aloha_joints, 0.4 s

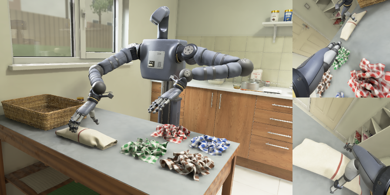R joints 63 19 -82 72 33 -62 64, 656 -63 64, -1 0 -100, 100 0 -1, 96, tips 15 -29 114, 21 122 114, 4 123 115, -13 123 111, -29 119 90. L joints 28 80 -51 137 45 -51 40, 393 248 152, 1 0 -100, -90 43 -1, 30, tips 56 -103 74, 27 -143 97, 5 -154 102, -17 -142 101, -40 -122 85. Torso joints 754. Base. Camera 1383 786 463, -81 -55 -21, -56 82 4
[0.492, 1.403, -0.885, 2.399, 0.778, -0.883, 0.691, 0.31, 0.056, -0.103, 0.074, 0.027, -0.143, 0.097, 0.005, -0.154, 0.102, -0.017, -0.142, 0.101, -0.040, -0.122, 0.085, 1.107, 0.329, -1.433, 1.259, 0.585, -1.077, 1.119, 1.00, 0.015, -0.029, 0.114, 0.021, 0.122, 0.114, 0.004, 0.123, 0.115, -0.013, 0.123, 0.111, -0.029, 0.119, 0.090, 0.754, 0.000, 0.000, 0.000]

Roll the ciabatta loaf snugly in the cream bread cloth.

[0.492, 1.403, -0.886, 2.400, 0.777, -0.884, 0.692, 0.31, 0.056, -0.104, 0.074, 0.027, -0.143, 0.097, 0.004, -0.154, 0.102, -0.018, -0.145, 0.097, -0.040, -0.122, 0.086, 1.060, 0.311, -1.441, 1.214, 0.539, -1.028, 1.136, 1.00, 0.015, -0.028, 0.113, 0.021, 0.122, 0.114, 0.004, 0.123, 0.115, -0.013, 0.123, 0.111, -0.028, 0.119, 0.090, 0.754, 0.000, 0.000, 0.000]
